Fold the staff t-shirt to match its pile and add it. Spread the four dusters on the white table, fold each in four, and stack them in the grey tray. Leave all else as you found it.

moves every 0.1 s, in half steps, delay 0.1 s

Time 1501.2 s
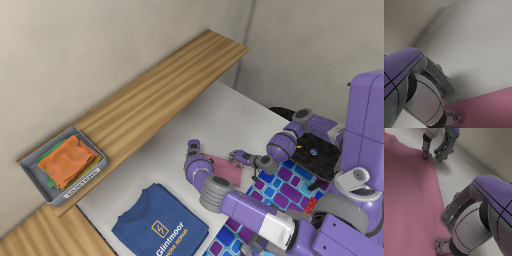C556 R558756364486598513429481567027t516526624i522568625m504569625r487569622e636698393 L505756383499599517502517401028t515474624i521432625m504431625r487431621e519665297

R510508488500502500500 L523506522500508500500
R513506488500502500500t500492501 L523508522501508499500t500501500
R513506488 L524506519500508500500
R512508489499502499500 L524504516500508500500
R510508490 L524504516500508500500t501501501
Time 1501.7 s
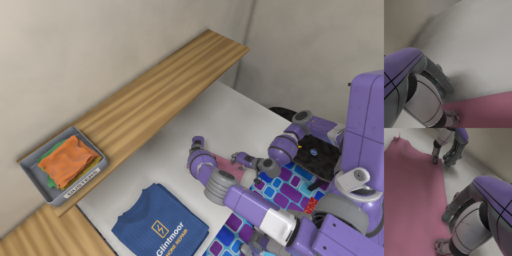C556 R560756361486598514430480569027t516526624i522568625m504569625r487569622e636700392 L511757389501599517494517402028t514474624i521432625m504431625r487431621e523666303

R510508490500502500500t499492501 L522502515500506500500
R512506492501502499500 L524502513501506499500t502501501
R512506492501502499500 L522504512501506499500
R512508492 L521504510500506500500
R509508492500502500500 L521502510500504500500
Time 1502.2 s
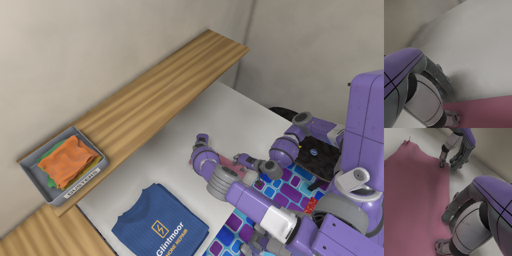C556 R562756359487598514431481570028t515525624i522568625m504569625r487569622e636701390 L517756392502598517488517402028t514475624i521432625m504431625r487431621e526666306

R510506493 L521502510501504499500
R510506493 L517504509501504499500t502501501
R510506493 L515504507500504500500
R509508495 L517504506500504500500t502500500
R509506495500502500500 L518504508500504500500
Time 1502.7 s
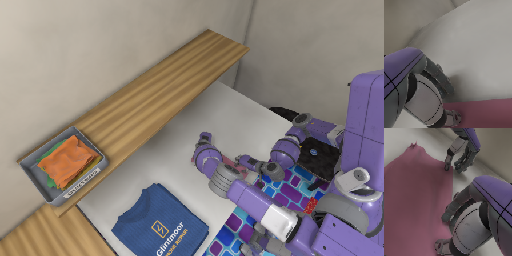C556 R564756357487598514432481571028t515525624i521568625m504569625r487569622e637702390 L521756394502599517485517403028t514475625i521432625m504431625r487431621e527666308

R509506495i499501500 L518504508500504500500
R509506495 L515502507500504500500t502501500
L513502505
hold
hold
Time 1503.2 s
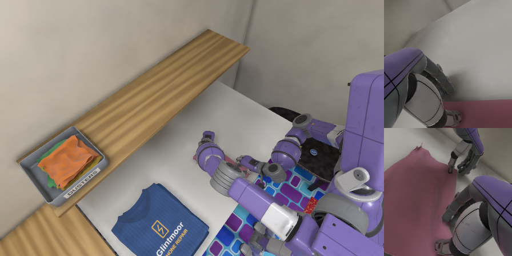C556 R566756356486598514433481572029t515525624i521568625m504569625r487569622e637703389 L525756396503599517482517403028t515475624i521432625m504431625r487431621e529666310

hold
R503498500500500497500 L499494499
R503488500499498496500 L497482497499498499500
R501474501496496496500t499495500 L494470494496494498500
R497466506496494496500t500503499 L493466487494492500500t499500500
R485462517496490496500t500506499 L485466473492482500500
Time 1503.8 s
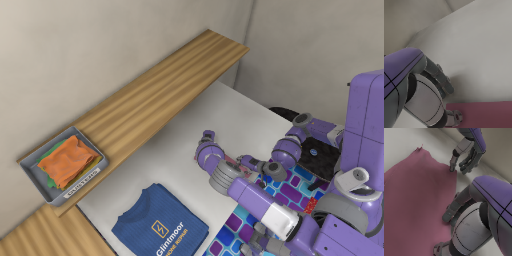C556 R566754356489599512432483571035t514518625i521569625m504569625r487569622e637702390 L525753395503599516483516403028t517475625i521432625m504431625r487431621e528662310

R475466526493484496500 L480470458490474498500
R461470540493480496500t500504500e503450535 L474474447490470498500
R451478547493478496500e498448532 L475482441492470497500t499500500
R438484554494474494500e494450528 L473490440492468497500
R435494554494472494500e490456521 L479498446490470496500
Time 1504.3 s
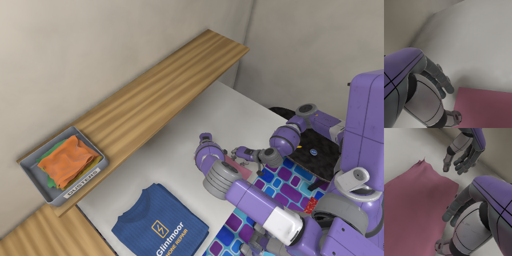C556 R558746364492599506421490561029t515525624i521569625m504569625r487569622e638692397 L519746384501600509505509401028t516475624i521432625m504431625r487431621e521649302

R426496559493470493500e481458518 L481500451490472496500
R422498563492470494500e470460512 L483500456492472497500e481494468
R425498555492472494500 L487502469493476496500e484504471
R432502551494474494500 L491504479493480496500e490506484
R439508544496480496500 L495506491494486497500e497506497
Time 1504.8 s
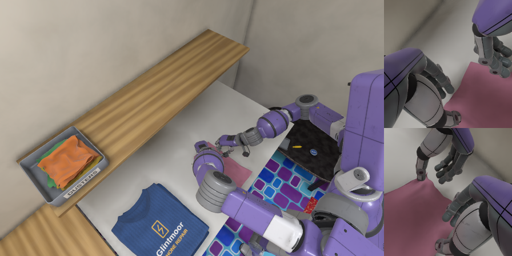C556 R540745378498600498408498539028t515525624i521569625m504569625r487569622e631681401 L515745372503600503531501405028t515475624i521432625m504431625r487431621e516646293

R448512538496484496500 L494506497494490497500e500506500
R460514527497488494500 L496506501496494498500
R473510518499492496500 L497504503499496499500
R487510507 L500506500499498499500
R496502504
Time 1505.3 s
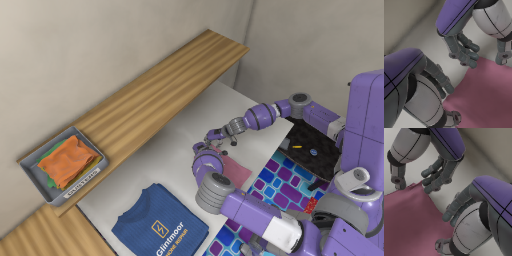C556 R528747386503600495404505526028t515525624i521569625m504569625r487569622e621678399 L513747371506600499539497408028t515475624i521432625m504431625r487431621e516648293

hold
hold
R494506503501500501500t500499500i500501500m500501500r500501500 L496506504501500501500t500501500i500499500m500499500r500499500e496516496
R488510508501498504500 L491512508503500503500e495526491
R486518511504498507500 L487522510503500506500e495542491
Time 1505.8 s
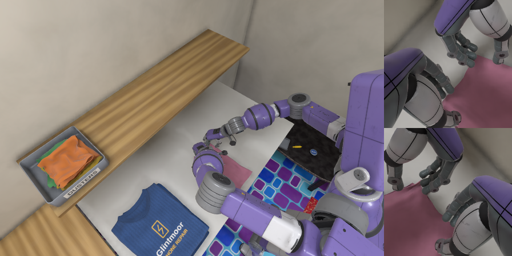C556 R527748387503600495403504526028t515525624i521569625m504569625r487569622e621678399 L513747371506600499539497408029t515475624i521432625m504431625r487431621e516649293

R486520511504500507500 L487522512504500507500e495548489
R488526508 L491528508e497548491
R491524505501500501500 L494526506e500538494
R496522501501500501500 L496522504
R500518500 L499516501
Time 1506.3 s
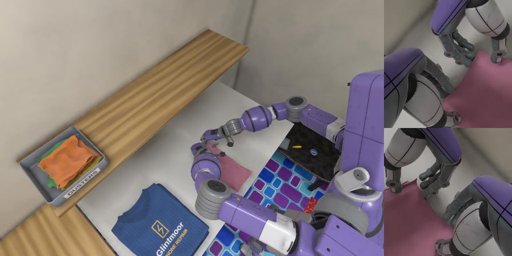C556 R524753389499600497403500525030t515525624i521570625m504569625r487570622e619681397 L510753373502600501539500408030t515476624i521431625m504430625r487430622e515659292

R499508501 L500508503
hold
hold
hold
R501500499 L501500499e496510487
